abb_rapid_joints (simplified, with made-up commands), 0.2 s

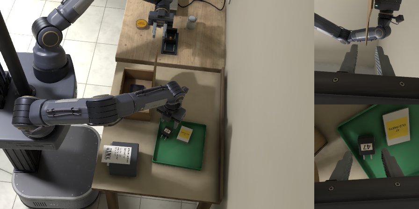R joints 2 59 24 67 -44 68 -26, 595 -112 92, 0 0 -100, 86 -52 0, 51. L joints 26 52 2 63 56 106 56, 538 227 258, -9 -100 0, 100 -9 0, 30. Torso joints 538. Base. Camera 484 -950 1530, 3 54 -84, 100 1 5
T_ROB_R: MoveAbsJ [2.2,58.7,24.4,67.4,-44.1,68.1,-25.9], v10, fine, tool0;
T_ROB_R: g_MoveTo 50.5;
T_ROB_L: MoveAbsJ [26.3,52.0,1.7,63.3,56.4,106.4,56.4], v10, fine, tool0;
T_ROB_L: g_MoveTo 30.2;
Set_torso [538.4];
Set_base [0.0,0.0,0.0];

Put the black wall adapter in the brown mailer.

T_ROB_R: MoveAbsJ [3.3,62.0,24.4,67.8,-46.5,65.1,-24.5], v200, fine, tool0;
T_ROB_L: MoveAbsJ [26.3,52.1,1.7,63.3,56.4,106.4,56.3], v10, fine, tool0;
Set_base [-0.2,0.1,0.0];
